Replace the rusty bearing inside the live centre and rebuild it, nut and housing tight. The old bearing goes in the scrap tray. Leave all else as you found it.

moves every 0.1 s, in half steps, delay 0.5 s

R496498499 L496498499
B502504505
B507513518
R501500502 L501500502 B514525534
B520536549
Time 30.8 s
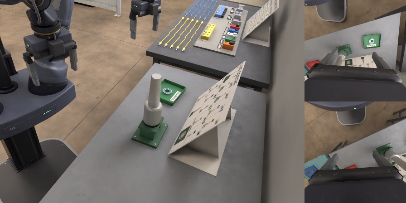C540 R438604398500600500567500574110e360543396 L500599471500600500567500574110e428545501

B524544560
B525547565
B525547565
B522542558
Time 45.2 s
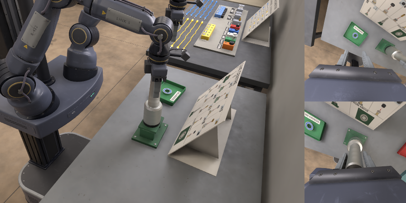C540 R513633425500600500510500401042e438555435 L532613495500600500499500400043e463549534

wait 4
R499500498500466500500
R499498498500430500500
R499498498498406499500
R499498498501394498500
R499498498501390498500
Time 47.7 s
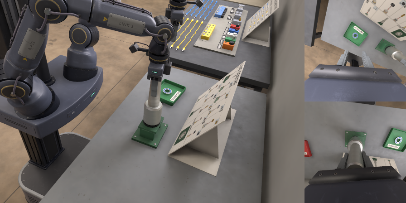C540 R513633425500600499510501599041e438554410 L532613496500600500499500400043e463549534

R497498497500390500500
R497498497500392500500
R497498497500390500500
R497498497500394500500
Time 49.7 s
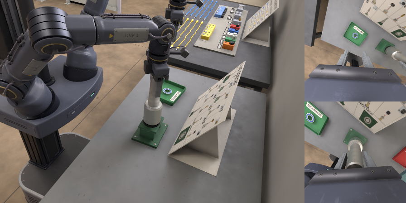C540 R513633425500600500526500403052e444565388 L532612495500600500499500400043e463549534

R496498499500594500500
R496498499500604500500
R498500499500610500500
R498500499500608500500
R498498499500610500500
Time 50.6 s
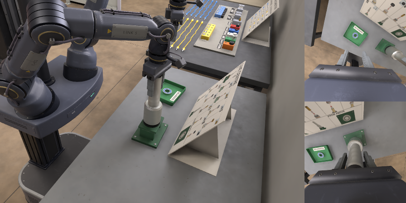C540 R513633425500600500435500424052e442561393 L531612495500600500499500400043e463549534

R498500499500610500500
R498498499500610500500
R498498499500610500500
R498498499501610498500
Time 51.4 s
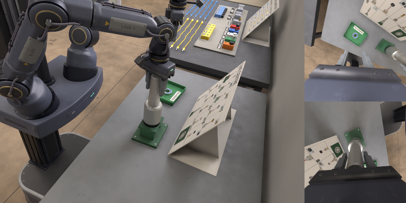C540 R513633425500600500430500571052e440556403 L532613495500600500499500400043e463549534

R496500499500608500500
R498498499500612500500
R498498499500608500500
R498498499500608500500
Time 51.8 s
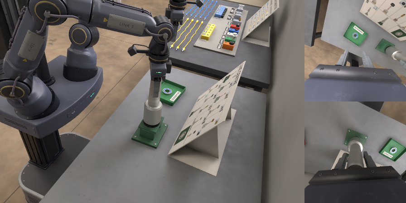C540 R513633425500600499495501600052e439554409 L531612495500600500499500400043e463549534

R496498499501610498500
R496498499501610498500
R498500499500610500500e500502537
R498500499500610500500
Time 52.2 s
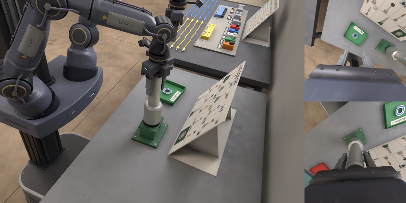C540 R513633425500600500571501570052e438553415 L531613495500600500499500400043e463549534

R498498499500608500500
R497498497500608500500
R498500499500608500500
R498500499500596500500
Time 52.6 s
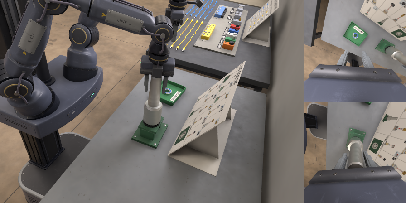C540 R513632425500600500600500496052e437553421 L532613495500600500499500400043e463549534

R496498499500584500500
R496498499501548498500
R498498499501514498500
R499498498500502500500
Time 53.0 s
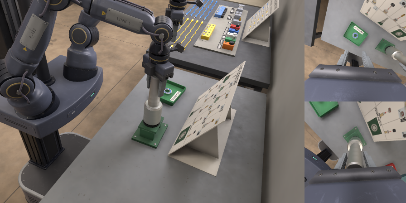C540 R513633425500600500564500423052e437553429 L532613495500600500499500400043e463549534

R497500497500500500460
R496500499500500500460
R498498499500500500460
R498498499500500500460
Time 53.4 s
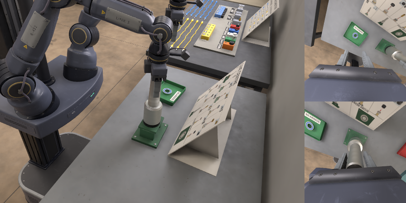C540 R513633425500600500510500401052e437554434 L532613496500600500499500400043e463549534

R499498498500500500490
R499498498500500500490
R499498498500500500490
hold
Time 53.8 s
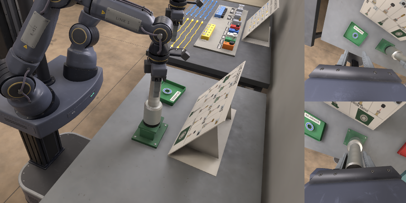C540 R513633425500600500510500400041e437554434 L532613495500600500499500400043e463549534

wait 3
R499498498500464500500
R499498498500428500500
R499498498500406500500
R499498498501396498500
R499498498501394498500
R498498499501388498500
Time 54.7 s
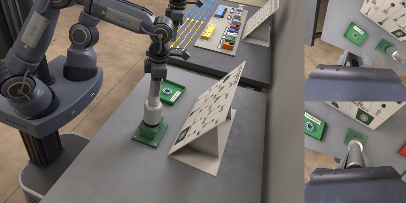C540 R513633425500600500513500401040e438554434 L532613496500600500499500400043e463549534

R498498499501392498500
R496498499501390498500
R496498499501390498500
R496498499501390498500
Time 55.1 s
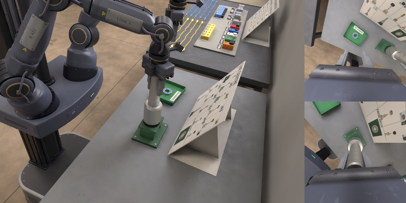C540 R513633425500600500576501435040e438553428 L532613496500600500499500400043e463549534

R496498499501392498500
R496498499501392498500
R496498499501392498500
R496498499501390498500
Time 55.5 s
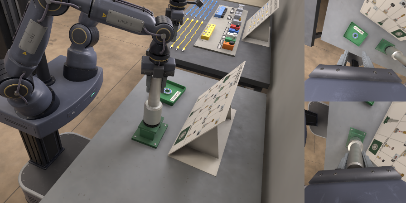C540 R513633425499600500599501512040e438553421 L532613495500600500499500400043e463549534

R496498499500390500500
R496498499500390500500
R496498499500392500500
R496498499500390500500
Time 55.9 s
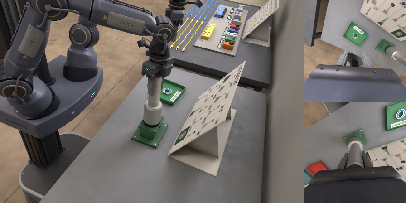C540 R513633425499600500559501581040e438553414 L532613496500600500499500400043e463549534

R496498499500390500500
R496498499500390500500
R497498497500392500500
R497498497500392500500
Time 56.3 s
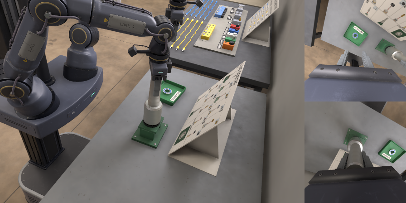C540 R513632425500600499479501598040e439554408 L532613495500600500499500400043e463549534

R497498497500390500500
R497498497500394500500
R497498497498390499500
R497498497498392499500
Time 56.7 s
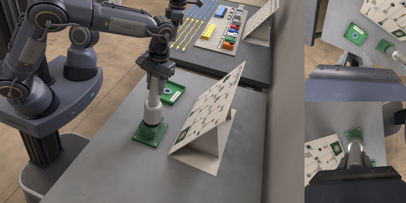C540 R513632425500600500414500551040e440556403 L532613495500600500499500400043e463549534

R499498498500392500500
R498498499500392500500
R498498499500388500500
R498498499500394500500
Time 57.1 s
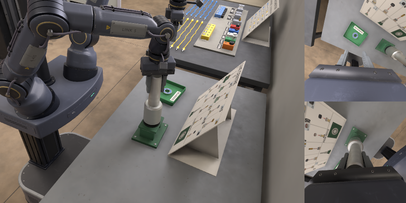C540 R513632425500600500402500480040e441559397 L532613496500600500499500400043e463549534

R498496499500404500500
R498496499498420499500
R496492499500454500500
R498486499500484500500
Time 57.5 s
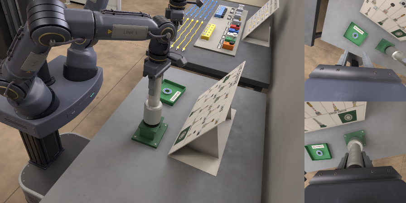C540 R513632425500600500459500409040e442562393 L531612495500600500499500400043e463549534

R498480499
R498474499
R496474501499500498500
R496476501
